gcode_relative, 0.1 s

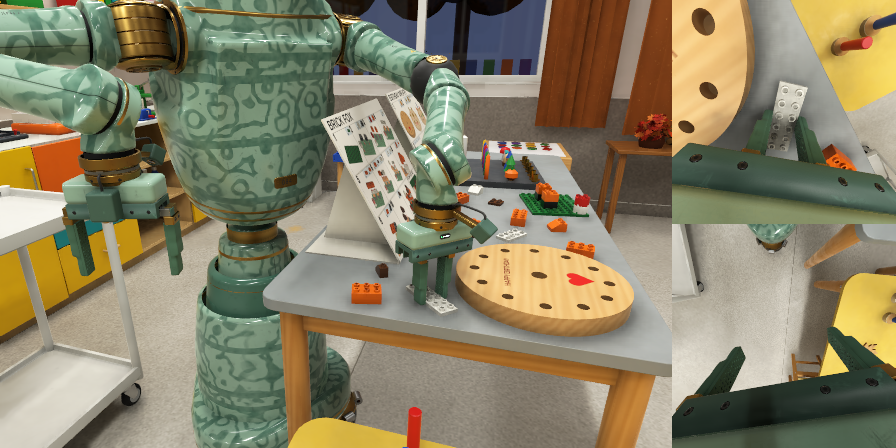R 334 -388 851, -1 0 -100, 68 74 0, 110. L 555 -15 754, 0 0 -100, -30 -96 0, 31. Base. Camera 924 -548 1110, -70 63 -35, 67 74 -1

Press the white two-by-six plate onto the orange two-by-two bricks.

T2 G91 G1 X0.0 Y0.0 Z0.0 A0.0 B0.0 C0.0 S20.4
